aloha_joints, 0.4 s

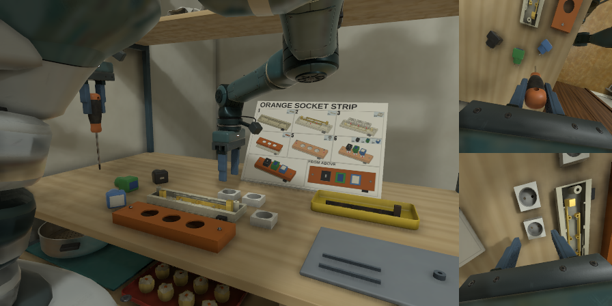R joints 77 8 -95 51 84 -76 -34, 572 -59 73, 0 0 -100, -98 20 0, 62. L joints 102 55 -101 97 97 -87 123, 478 281 245, 0 -2 -100, -99 15 0, 33. Torso joints 451. Base. Camera -140 -244 281, 95 25 -20, 25 -97 1
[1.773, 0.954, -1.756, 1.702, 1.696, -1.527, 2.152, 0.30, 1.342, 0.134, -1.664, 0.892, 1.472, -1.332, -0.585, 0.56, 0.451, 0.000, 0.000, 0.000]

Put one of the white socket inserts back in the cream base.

[1.774, 0.954, -1.756, 1.703, 1.696, -1.528, 2.152, 0.00, 1.286, 0.100, -1.668, 0.812, 1.448, -1.285, -0.621, 0.56, 0.451, 0.000, 0.000, 0.000]
